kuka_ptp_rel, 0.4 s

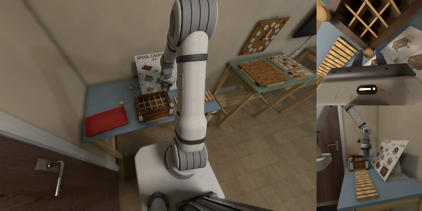R joints 8 29 115 0 36 -146, 528 -64 116, -1 0 -100, 66 75 -1, 36. Torso joints 538. Base. Camera -8 132 738, 54 -15 -83, -26 -97 0

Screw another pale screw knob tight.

PTP_REL {A1 0.04, A2 -0.07, A3 0.30, A4 0.20, A5 -0.36, A6 -2.88}
GRIP(24.4)
